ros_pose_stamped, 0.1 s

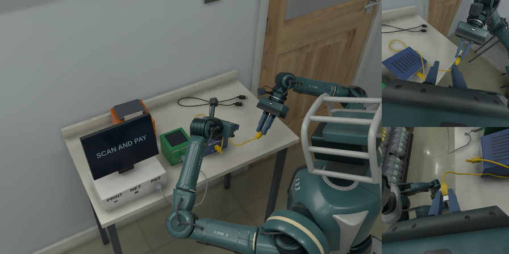R 382 -190 139, -1 68 -73, 96 -19 -20, 15. L 448 -73 212, 0 -83 -55, -99 -9 14, 31. Base. Camera -106 821 1182, 47 -56 -68, -78 -63 -2
right_pose: {position: {x: 0.3822, y: -0.1896, z: 0.1393}, orientation: {x: -0.741, y: -0.562, z: -0.217, w: 0.298}}
right_gripper: {position: 0.0149}
left_pose: {position: {x: 0.4482, y: -0.0730, z: 0.2124}, orientation: {x: 0.673, y: -0.569, z: 0.304, w: 0.361}}
left_gripper: {position: 0.0308}
base: {forward: 0.0000, left: 0.0000, turn_left: 0.000}

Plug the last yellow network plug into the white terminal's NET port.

right_pose: {position: {x: 0.4246, y: -0.1748, z: 0.1576}, orientation: {x: -0.696, y: -0.594, z: -0.249, w: 0.317}}
right_gripper: {position: 0.0000}
left_pose: {position: {x: 0.4525, y: -0.0714, z: 0.2029}, orientation: {x: 0.641, y: -0.588, z: 0.311, w: 0.383}}
base: {forward: -0.0001, left: 0.0001, turn_left: 0.000}
